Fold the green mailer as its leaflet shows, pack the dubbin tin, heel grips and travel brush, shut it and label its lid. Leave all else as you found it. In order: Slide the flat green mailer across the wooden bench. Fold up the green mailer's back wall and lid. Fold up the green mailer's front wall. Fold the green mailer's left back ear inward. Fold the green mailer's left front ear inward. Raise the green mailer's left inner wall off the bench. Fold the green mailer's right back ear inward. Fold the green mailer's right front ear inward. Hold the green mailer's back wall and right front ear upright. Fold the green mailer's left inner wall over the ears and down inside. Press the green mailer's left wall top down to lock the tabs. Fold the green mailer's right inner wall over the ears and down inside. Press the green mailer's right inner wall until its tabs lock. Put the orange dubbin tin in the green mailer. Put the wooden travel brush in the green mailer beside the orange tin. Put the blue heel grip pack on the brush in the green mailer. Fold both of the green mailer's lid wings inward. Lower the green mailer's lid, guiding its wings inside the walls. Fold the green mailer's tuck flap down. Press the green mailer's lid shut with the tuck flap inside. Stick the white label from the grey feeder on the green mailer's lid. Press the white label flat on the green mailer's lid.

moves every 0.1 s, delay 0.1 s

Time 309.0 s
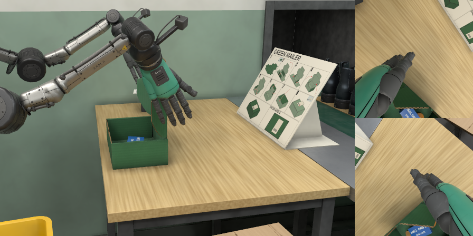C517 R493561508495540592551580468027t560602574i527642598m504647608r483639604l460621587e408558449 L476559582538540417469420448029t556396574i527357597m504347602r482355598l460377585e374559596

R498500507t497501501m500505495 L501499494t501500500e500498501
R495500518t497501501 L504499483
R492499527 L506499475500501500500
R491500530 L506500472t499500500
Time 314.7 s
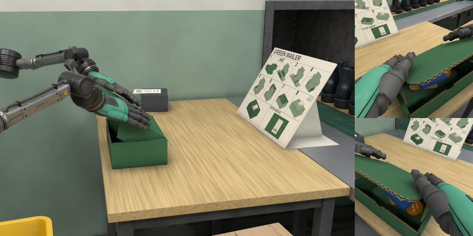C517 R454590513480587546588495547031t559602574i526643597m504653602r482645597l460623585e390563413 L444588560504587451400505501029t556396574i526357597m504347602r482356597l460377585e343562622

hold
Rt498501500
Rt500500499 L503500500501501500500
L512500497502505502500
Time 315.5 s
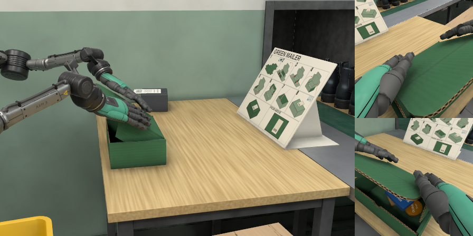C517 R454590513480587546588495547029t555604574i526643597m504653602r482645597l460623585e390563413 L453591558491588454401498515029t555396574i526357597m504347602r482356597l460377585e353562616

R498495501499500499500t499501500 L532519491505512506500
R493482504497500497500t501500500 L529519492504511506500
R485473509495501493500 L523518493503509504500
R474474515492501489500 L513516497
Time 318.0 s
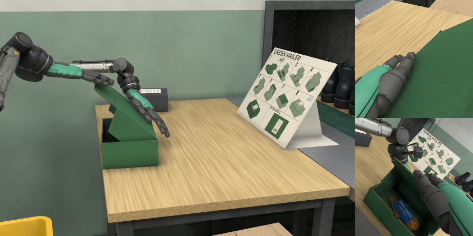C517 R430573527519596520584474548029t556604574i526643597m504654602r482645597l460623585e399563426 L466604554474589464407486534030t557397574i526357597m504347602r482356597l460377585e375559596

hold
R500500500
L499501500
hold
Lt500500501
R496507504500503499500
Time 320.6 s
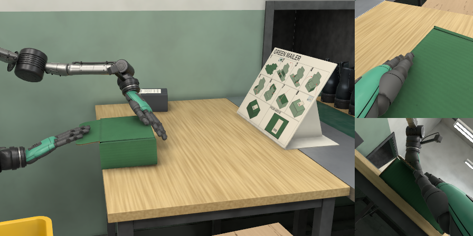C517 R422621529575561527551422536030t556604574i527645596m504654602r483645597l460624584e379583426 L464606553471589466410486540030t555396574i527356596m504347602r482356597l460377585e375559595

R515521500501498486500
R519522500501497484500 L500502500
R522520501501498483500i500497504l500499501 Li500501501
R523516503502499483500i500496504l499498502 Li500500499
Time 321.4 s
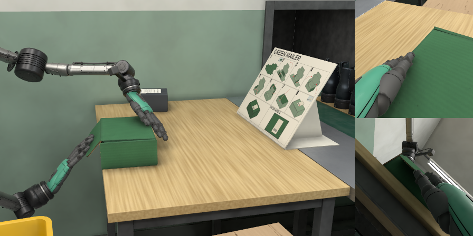C517 R437631530593518532508405531030t556604574i527645595m504654600r482646596l460623585e380588444 L465606554471589466409486540029t556396574i526357598m504347602r482356597l460377585e375559594

R518504502501501491500r500498502l499499500 Li501499497
R514501501500500493500i500495505r500498502l499499499 Li502499497
R503495498498499494500l499500499 Li503499497
R495488495498499494500i501495506r501498502l500500498 Li503499497
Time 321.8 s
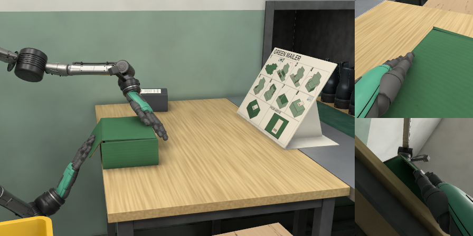C517 R441630531595503532493405530029t556604574i526644596m504653602r482644598l460623585e380589455 L465606554471589465409486540029t556396574i525356597m504347602r482356597l460377585e375559594

R490480496499500493500m501500500r501500500l500502496 Li503498495
R489474497501500491500i500496505m500501498r500501499l500503495 Li502497494
R490469498501500490500i500498503r500502498l499503494 Li502497494
R492466498501500490500i500500501l500502498e512490485 Li502496492
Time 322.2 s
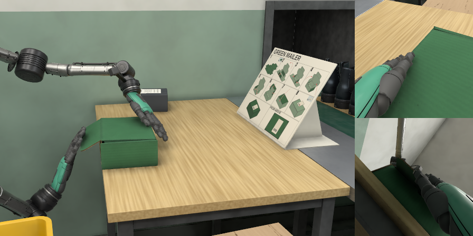C517 R437621530594492533481407530026t556604574i527639602m505652603r483644598l460623585e382588450 L465607554471589466409486540030t556396574i527355596m504347602r482356597l460377585e375559595

R495464499501500492500i500504496 Li501496492
R499464499502500493500i500504495l500501498 Li501496492
R502467500502500494500 Li499499498
R503473500501500495500l500499501 Li499501501
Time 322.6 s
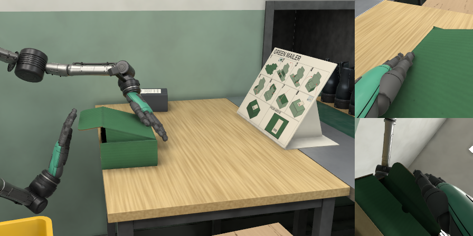C517 R436606529592480533471409529028t556604574i527642598m505653602r483645597l460624584e386584443 L465607554471589466410486540031t556396574i529353592m504347602r482356597l460377585e375559595

R502484500 Li499501502
R501494500 Li499501501
Rl500499501
R500500500
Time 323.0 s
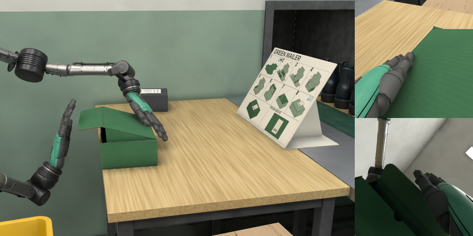C517 R437600529592477532468410528029t556604574i527643597m505653602r483645597l460623585e389581441 L465607554471589466410486540030t556396574i527355596m504347602r482356597l460377585e375559595

R500502500 L498498500500500501500i500501501
R503509500500499500500 L494492499500498504500t499500500
R506515500500498500500 L491487499499497506500
R506517500500497500500 L494491500499498505500
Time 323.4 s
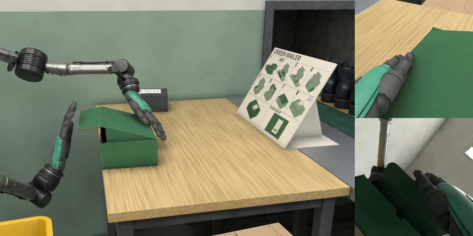C517 R438603529591477533467410528029t556604574i527643597m505653602r483645597l460623585e388582442 L463605553468588465409483539029t555396574i527356597m504347602r482356597l460377585e375559595

R507516500 Lt501500500
R510512501500499499500
R511508502 L500499500
R511505502
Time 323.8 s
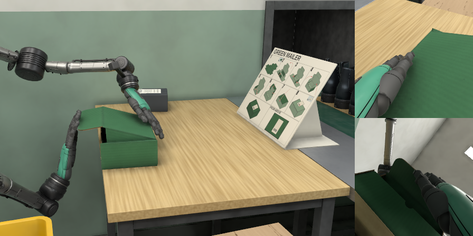C517 R441609530590476536465410527029t556604574i527644596m505653602r483645597l460623585e388583447 L462603553466587464410480538029t556396574i527357597m504347602r482356597l460377585e375558596

R510503502 Lt501500500
R511502502
R512502502i500498503 Lt499500500
R513501502 Lt497499500i502502503
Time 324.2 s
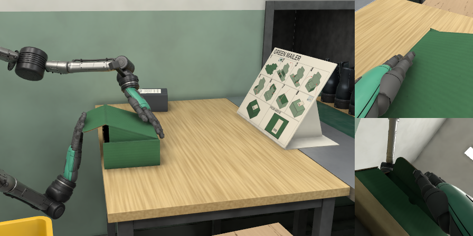C517 R445610531590475536465410527030t556604574i527645594m505653602r483645597l460624584e388584451 L462603553466587464409480537031t557396574i525355595m504347602r482356597l460377585e375558596

R513500502500501502500i500496505l501498502 Li503503504
R512500502499501504500i500497504l501498503 Lt499500500i503503504
R512500502499500505500 Li503505505
R512499502499500505500i500497504 Li503505505
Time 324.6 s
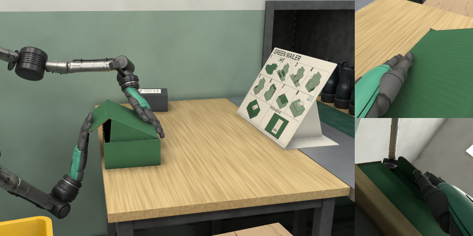C517 R449611531591477536467410527030t556604574i527646594m505653602r483645597l460624584e388584454 L462603554466587463409480537030t554396574i526354594m504347602r482356597l460377585e375558596

R513499503499501505500l500498502 Li503505505
R513498503498501505500i499497504
R511498502499500505500i499496504 Lt502501500i503504505
R507498500i499495505l500499502 Li503504505
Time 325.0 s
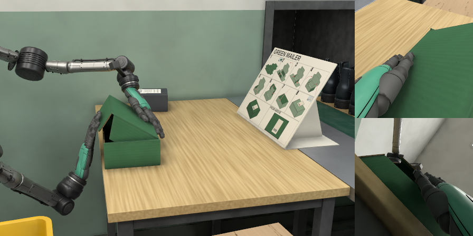C517 R454610532592483536472408528029t556604574i527645596m505653602r483645597l460623585e389583454 L462603554466587463409480537029t555396574i526357596m504347602r482356597l460377585e375558596

Ri500497503 Lt502501501
Ri500496504l500499501 Lt499499501i502503503
L498501499
hold
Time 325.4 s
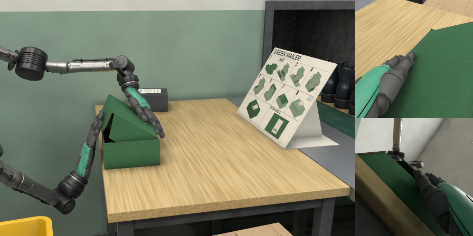C517 R454610532592484536473408528028t556604574i527642598m505653602r483645597l460622587e390582454 L462603553466587463409480537029t557397574i527358598m504347602r482356597l460377585e375558596

Lt499500500
Ri499498502
R499502499498500505500 Lt498499500
R495506498497499512500l500502497
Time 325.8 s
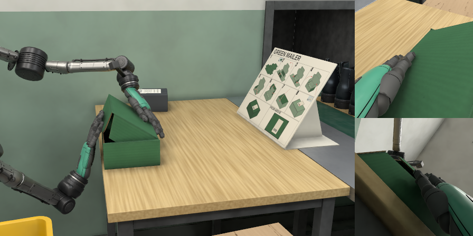C517 R454610532592485536474408528028t556604574i527641599m505653602r483645597l460620588e390582454 L462603553466587463409480537029t557397574i527358598m504347602r482356597l460377585e375558596

R492506496496499518500i499499501 Lt498499500i501502502
R490503496496500520500l500502496 Lt498500500
R488501496496500520500i500500501m499499502l500502496 Lt501500500
R488501497496500520500i500500501m499499502l500502495e499491471 Lt501500500i501502503
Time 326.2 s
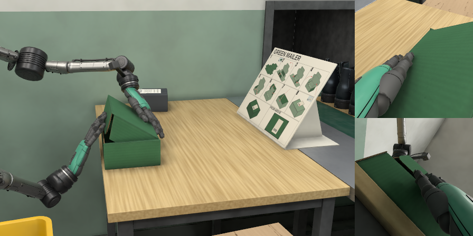C517 R451613531593509537496406533029t556604574i526642598m505654600r483646596l461621588e389581442 L462603553466587463409480537028t554396574i527358597m504347602r482356597l460377585e375558596

R488500497496500519500i500499500m499499502r500498502
R489500498496500518500i500500499m499497504l499501498 Li502502502
R490501498496499518500i500501498m499497504r499496504l499501500
R491502498497499517500i500502498m499495506l500500502 Lt501501500
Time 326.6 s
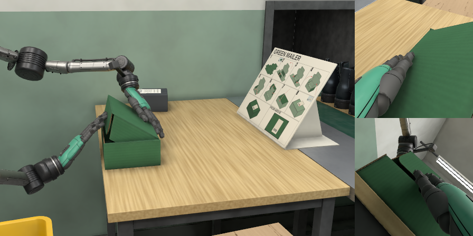C517 R445614530587533536519409538030t556604574i526642598m504657598r482647594l460624583e388578431 L462603553466587463409480537029t556396574i527357597m504347602r482356597l460377585e375558596

R493503498497500513500 Lt500501500i502502503
R497502499498500508500m500494507 Lt500500501
R500501499499500504500r500497504l500501499
Rm500494507 Li501503503
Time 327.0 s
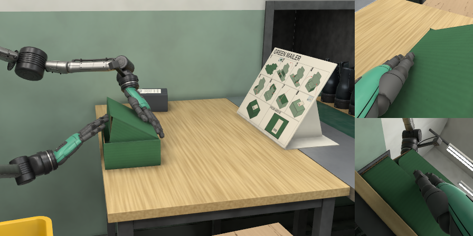C517 R442615529582545535531414540030t556604574i527643596m504656599r482646596l460623585e387577427 L462603553466587463409480537030t556396574i527355596m504347602r482356597l460377585e375558596

R502501500m500495506r500496505 Li501503504
R500503500499500503500 L499503499501501496500
R497506499499500505500m499495506 L500507500502501489500
R495509499498500506500m499494506 L500511500504501483500i501505506e481513518
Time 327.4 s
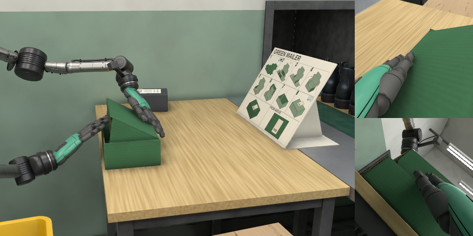C517 R441616529581546535531414540030t556604574i527643596m505655601r483645598l460624584e387577426 L463603553470588464409484537030t556396575i527355596m504347602r482356597l460377585e374558597

R494511499498501505500r499497503 L501512500504501480500i501506506
R493512498499501505500r499498502 L502512500504501480500i501506506
R492512498499500506500 L502512500504501480500
R494509498499500505500r499500500 L502509500503501485500i502501500
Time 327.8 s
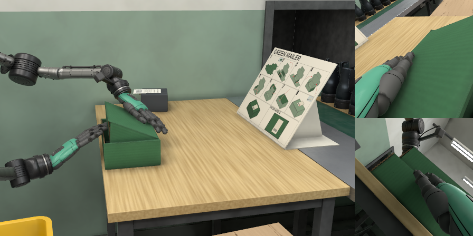C517 R438620529579551534536416541028t556604574i527643596m505652603r482642600l460624584e386578426 L465607554496595469407508537028t556396574i526359600m504347602r482356597l460377585e366564603

Rr500501499 L500506499502501492500i502499499
hold
Rr501500500 Li500498498
Rr501500500 Li499498498
R495495492499500504500m498498502
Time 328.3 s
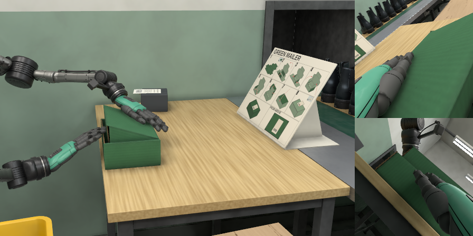C517 R437622528578553534538417541028t556604574i527643596m505651604r482644598l460624584e385578426 L466608554506596471409517537028t554395574i528358599m504347602r482356597l460377585e362567605

R485486479499501507500m498499501e497484474 Li499499499
R482475470498501513500 Lt502502502
R486467471496501520500m499502498r500501499 L499502499501500500500
R491463477495501525500m501503497
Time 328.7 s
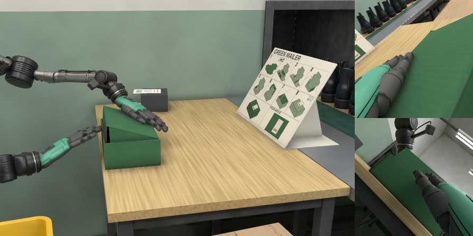C517 R432617521573561533546422542027t556604574i527643596m503650605r482644598l460624584e384572417 L466608554506596471409517537029t555395574i527357597m504347602r482356597l460377585e362567605

R496462482495501527500 L499503500
R505466488494501527500
R517471496494500527500e520467497
R518481502495500525500e522474504
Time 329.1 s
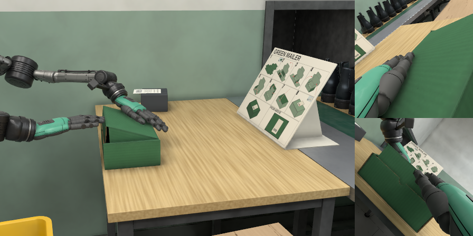C517 R430603513546585526571447546029t556604574i526643597m504653602r482645597l460624584e385558405 L466608554506596471409517537029t556396574i527357597m504347602r482356597l460377585e362567605

R506497501496500521500e515485505
R493508499497500517500e507493504
R490510498497500514500
R493509499498500511500
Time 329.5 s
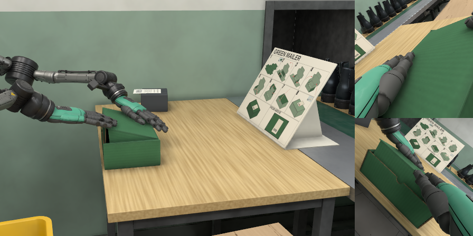C517 R432600513517596520584475549029t556604574i526644596m504653602r482645597l460624584e392550406 L466609554506596471409517537029t556396574i527357597m504347602r482356597l460377585e362567605

R495510499498500508500r500499501
R497509499499500505500
R498510499499500503500 Lt499499499
R499509500r500498502
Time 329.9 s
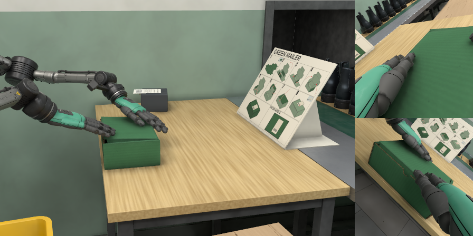C517 R430603512506598518586486549030t556604574i526644596m504655600r482646596l460624584e392550407 L466609554506596472409516537030t556397576i527356596m504347602r482356597l460377585e362567605

R499507500m500498503
R499504500m500497503r500498503
Rm501497504 Li500501501
R500499500 L500496500
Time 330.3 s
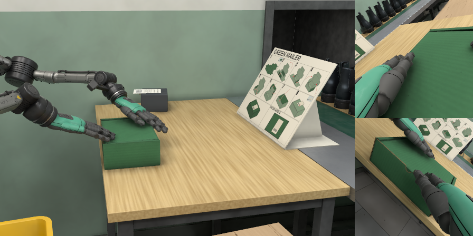C517 R430606512506598518586486549030t556604574i526644596m504655600r482646596l460624584e392551407 L466609554506596472409517537030t555396575i527356596m504347602r482356597l460377585e362567605

R500495500m501496504r500499501 L500490500
R501485500m500498502 L500478500
R504473501500500502500m500498502r500499501 L500465500
R508464502500500503500m500501499r500500499 L500454500
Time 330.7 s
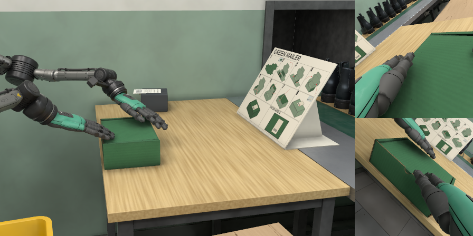C517 R430603512505598517586487549028t556604574i526644596m505652604r482645598l460624584e393550407 L466605554506596472409516537029t555396575i527357597m504347602r482356597l460377585e362566606

R512463502499500503500m500501499 L500449500i500500499
R512470503r500501499 L500458500
R507484502m500501499e506491503 L500478500
L500494500i500499500
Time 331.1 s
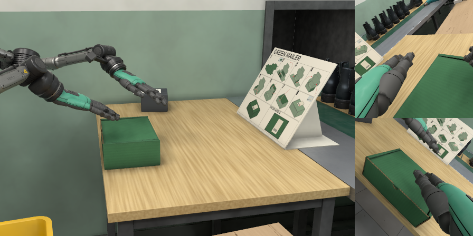C517 R434589513502599517587490549029t556604574i526644596m505653603r482645597l460624584e396544409 L466584554506596472409517537029t555396575i527357597m504347602r482356597l460377585e365559608

Li500500501
Li500500501
Lt502501501i500501502
Lt517517510i498508509m500505505r500501502l501500500
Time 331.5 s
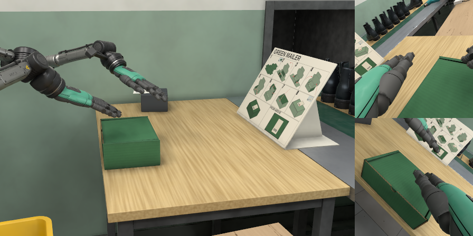C517 R434588513502599517587490549029t556604574i526644596m505653602r482645597l460624584e396544409 L466584554506596472409516538029t555396575i527356597m504347602r482356597l460377585e365559608

Lt522544527i497519517m500518514r502509509l502502503
Lt502572542i496527521m500532519r503518515l505507509
Lt461587539i496525516m500534515r504531520l509515515
Lt445568523i497519510m500524509r503525514l510515513
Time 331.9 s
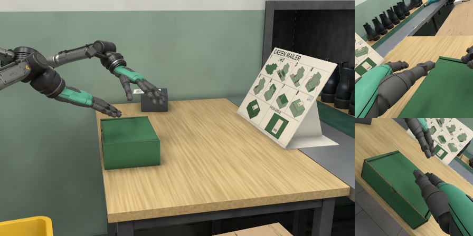C517 R434588513502599517587490549029t556604574i526644596m505653602r482645597l460624584e396544409 L466584554506596472409516538052t576438602i524375614m504367617r484365607l462380589e365559608

Lt455542504m500514503r502516507
Lt478520497r501507502l503504503
Lt490509497
L499502511502495500500t496495500i500505501m500506500r500507501l501504503
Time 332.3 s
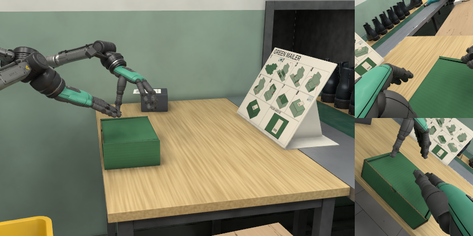C517 R434588513502599517587490549029t556604574i526644596m505653602r482645597l460624584e396544409 L466584554506596472409516538096t519509624i521394624m504393625r487391621l471395602e365559608

L499506534505483501500t498487501i500511501m500511500r500512501l501508504e488495515
L499509553508474501500t499485501i500513501m500512500r500513500l501508504
L498508559509471500500t500488500i500512500m500512500r500511500l500506503
L496508559509472498500t500489500i500512500m500512500r500512500l500506503
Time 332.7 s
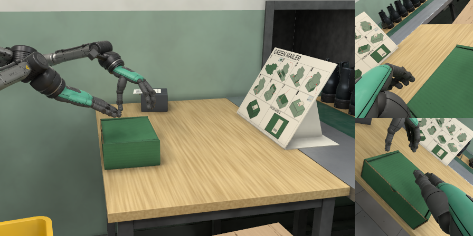C517 R435588513502599517587490549029t556604574i526644596m505653602r482645597l460624584e396543409 L466586567510597480403514518079t515499625i521405625m504404625r488404622l472402606e361558613

L495505559509473495500t500488500i500512500m500512500r500512500l500508503
L494503559509474494500t500488500i500512500m500512500r500512500l500511502
L493500559509476492500t500491500i500511500m500512500r500512500l500511501
L491498559509477490500t500493499i500504500m500502500r500506500l500510500
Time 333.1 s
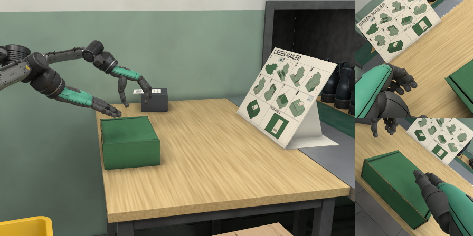C517 R434588513502599517587490549029t556604574i526644596m505653602r482645597l460624584e396543409 L464589592520598498404519481049t515484625i521421625m504419625r488419622l472413610e352558619

L489497558510479488500t500502500i500501500m500501500r500501500l500499500e478499512
L488494557510481487500t500501500i500501500m500501500r500502500l500502500e478498512
L487492557511483485500t501485497i500510498m500506499r500502500l500505499e477499511
L486490557511485484500t500499500i500502500m500501500l500499499e475499509
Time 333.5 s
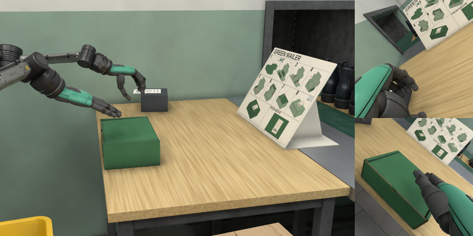C517 R434588513502599517587490549029t556604574i526644596m505653602r482645597l460624584e396544409 L460587618533592519418538457041t515481624i521426625m504424625r488425622l472419610e343558624

L485488556512489482500t500496500i500502500m500502500l500501500e474497509
L484485555512492481500t499507501i500496501l500502500e473495509
L482485555513495481500e472494509
L481483555513500480500e472491509
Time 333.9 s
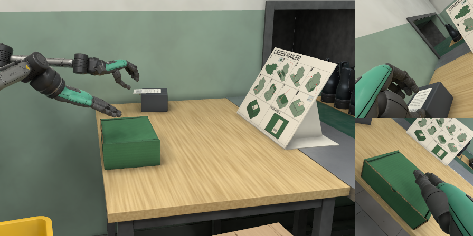C517 R434588513502599517587490549029t556604574i526644596m505653602r482645597l460624584e396544409 L454581643550577541440564453032t515475624i521430625m504427625r488427622l472423609e331557628

L480481555514505480500e471488508
L483484544512507485500
L490492522506505492500
hold
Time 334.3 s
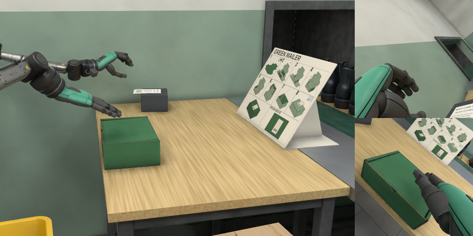C517 R434588513502599517586490549029t556604574i526644596m505653602r482645597l460624584e396543409 L447573665569552550458585470036t515479624i521428626m504428625r488427622l472425609e320552632

hold
hold
L502517500t500495500i500506500m500504500r500505500l500506500
L505534500
